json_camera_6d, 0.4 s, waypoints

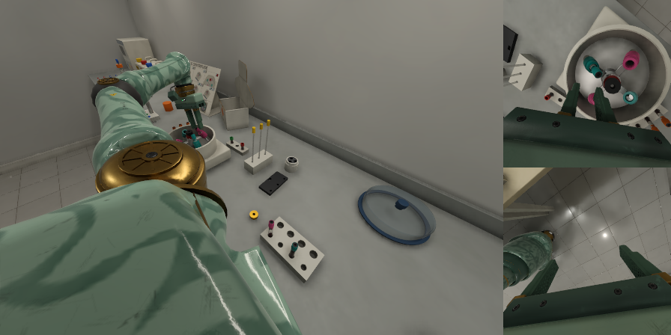R 389 684 -248, 0 73 68, 42 62 -66, 110. L -227 -175 698, 14 83 54, -90 -12 43, 27. Base. Head 65 43. Camera 528, 0 -73 -68
{"right": {"position": [0.389, 0.684, -0.248], "rotation": [0.905, -0.289, 0.312, 0.425, 0.616, -0.663], "gripper": 0.110}, "left": {"position": [-0.227, -0.175, 0.698], "rotation": [-0.422, 0.540, -0.728, -0.896, -0.124, 0.427], "gripper": 0.027}, "base": [0.000, 0.000, 0.000], "head": [1.132, 0.751]}

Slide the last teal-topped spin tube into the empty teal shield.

{"right": {"position": [0.389, 0.685, -0.248], "rotation": [0.905, -0.288, 0.313, 0.425, 0.617, -0.662], "gripper": 0.110}, "left": {"position": [-0.122, -0.102, 0.611], "rotation": [-0.363, 0.434, -0.824, -0.930, -0.117, 0.348], "gripper": 0.027}, "base": [0.000, 0.000, 0.000], "head": [1.132, 0.751]}
